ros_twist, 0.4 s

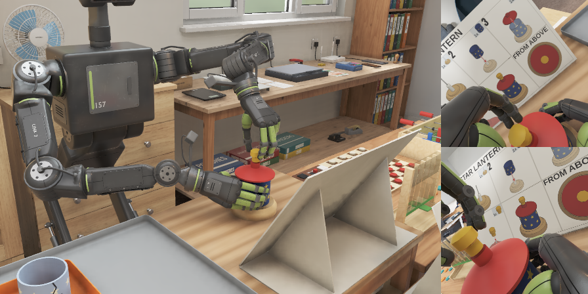R 561 158 872, 0 95 -32, 100 0 1, 77, tips 16 2 125, 21 94 126, 4 94 125, -12 92 121, -27 92 108. L 560 166 969, -1 0 -100, -100 2 1, 37, tips 15 -21 124, 24 -73 126, 7 -73 126, -10 -40 65, -21 -39 59. Base. Camera 1316 -549 1373, -73 58 -36, 61 79 3

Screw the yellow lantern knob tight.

right_twist: {linear: {x: 0.000, y: -0.001, z: 0.000}, angular: {x: 0.00, y: 0.00, z: 0.00}}
right_gripper: {position: 0.062}
right_thumb: {thumb_x: 0.000, thumb_y: 0.000, thumb_z: 0.000}
right_index: {index_x: 0.000, index_y: 0.000, index_z: 0.000}
right_middle: {middle_x: 0.000, middle_y: 0.000, middle_z: 0.000}
right_ring: {ring_x: 0.000, ring_y: 0.000, ring_z: 0.000}
right_little: {little_x: 0.000, little_y: 0.000, little_z: 0.000}
left_twist: {linear: {x: 0.002, y: -0.002, z: 0.001}, angular: {x: 0.02, y: 0.01, z: 2.06}}
left_gripper: {position: 0.037}
left_thumb: {thumb_x: 0.000, thumb_y: 0.000, thumb_z: 0.000}
left_index: {index_x: 0.000, index_y: 0.000, index_z: 0.000}
left_middle: {middle_x: 0.000, middle_y: 0.000, middle_z: 0.000}
left_ring: {ring_x: 0.000, ring_y: 0.000, ring_z: 0.003}
left_little: {little_x: 0.000, little_y: 0.000, little_z: 0.000}
cmd_vel: {linear: {x: 0.000, y: 0.000}, angular: {z: 0.000}}
